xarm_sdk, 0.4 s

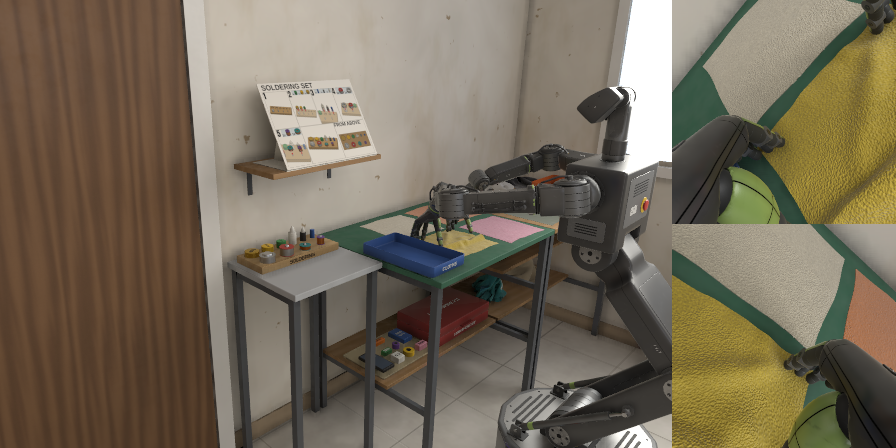R 580 -87 26, -20 1 -98, 98 -10 -20, 96, tips 15 -9 124, 21 104 125, 4 106 125, -13 104 122, -28 101 104. L 581 106 24, -14 5 -99, -96 24 15, 96, tips 16 11 123, 21 -102 125, 4 -106 125, -13 -104 121, -28 -104 103. Base. Camera -538 1677 711, 68 -66 -31, -69 -72 0
right.set_servo_cartesian([580.1, -86.8, 26.3, -168.7, 0.7, 84.3])
right.set_gripper_position(850)
right.move_thumb(15.2, -9.1, 123.7)
right.move_index(21.1, 104.3, 124.7)
right.move_middle(4.1, 106.2, 125.1)
right.move_ring(-12.6, 104.3, 121.9)
right.move_little(-27.9, 101.2, 104.0)
left.set_servo_cartesian([580.9, 105.8, 23.6, 171.5, 0.7, -103.9])
left.set_gripper_position(850)
left.move_thumb(15.5, 11.0, 123.5)
left.move_index(21.2, -102.4, 125.4)
left.move_middle(4.1, -105.8, 125.0)
left.move_ring(-12.6, -103.9, 121.4)
left.move_little(-28.2, -103.7, 102.6)
base.move(0.0, 0.0, 0.0)

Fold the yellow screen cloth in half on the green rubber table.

right.set_servo_cartesian([555.3, -93.6, 37.0, -172.3, 0.6, 83.7])
right.set_gripper_position(748)
right.move_thumb(15.1, -2.6, 124.4)
right.move_index(21.1, 98.8, 125.2)
right.move_middle(4.1, 97.4, 125.3)
right.move_ring(-12.6, 97.6, 121.9)
right.move_little(-27.9, 98.1, 105.5)
left.set_servo_cartesian([561.8, 103.8, 37.0, 174.8, 0.8, -104.0])
left.set_gripper_position(746)
left.move_thumb(14.7, 2.8, 123.9)
left.move_index(21.2, -99.6, 125.6)
left.move_middle(4.1, -96.7, 125.2)
left.move_ring(-12.6, -96.7, 121.4)
left.move_little(-28.0, -98.0, 105.6)
